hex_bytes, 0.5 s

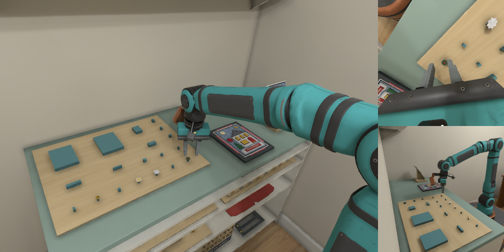R 53 572 692, 1 100 0, -100 1 -10, 32. Camera 1417, 4 55 83, 100 -8 0

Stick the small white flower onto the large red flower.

A70C808538067F3A38B58
